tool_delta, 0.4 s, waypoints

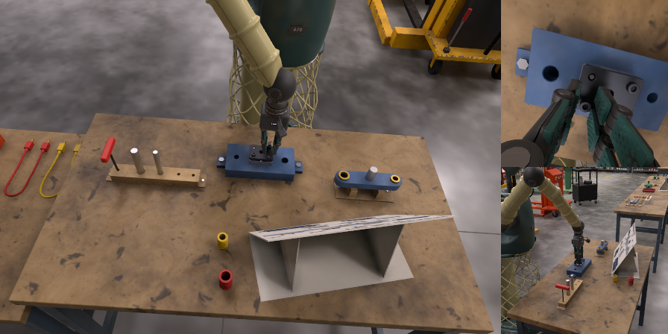R 106 793 705, -1 100 0, -100 -1 9, 20. Camera 1744, 4 79 61, 100 -6 0

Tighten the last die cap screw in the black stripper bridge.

R500500501501500399500
